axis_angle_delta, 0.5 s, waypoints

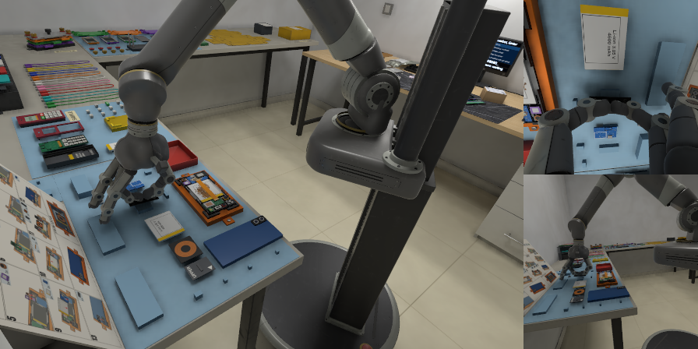R 486 396 31, 5 9 -99, 50 86 11, 0, tips 0 -12 158, 30 94 176, 0 9 161, -30 99 175. Base. Camera 47 863 534, 25 -79 -56, -92 -37 10

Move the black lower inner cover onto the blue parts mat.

position: 0.0 0.1 -1.6; rotation: 0.80 -0.57 0.17 0.5; gripper: 0.0; thumb: 0.0 0.8 -0.6; index: 0.0 0.0 0.1; middle: 0.0 -1.6 -1.1; ring: 0.0 0.0 0.0
base: 0.0 0.0 0.0
